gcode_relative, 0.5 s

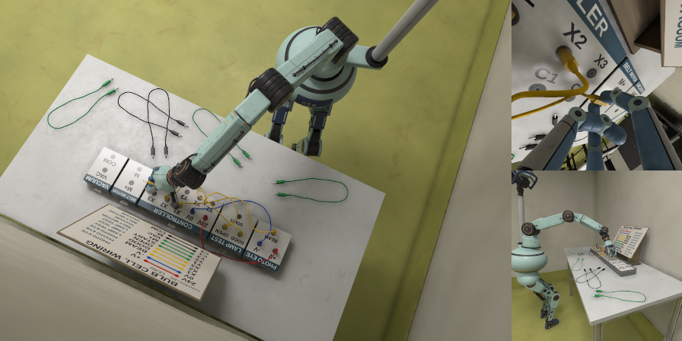R 489 -563 87, -6 -55 -83, -7 -83 55, 18, tips 0 28 101, 15 6 145, -7 -1 141. Base. Camera 871 -331 1531, -31 8 -95, -9 99 11

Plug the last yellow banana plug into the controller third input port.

G91 G1 X0.5 Y0.1 Z27.9 A0.0 B0.0 C0.0 S2.9
M100 (thumb) 0.0 -1.3 -2.2
M100 (index) -0.1 1.1 0.6
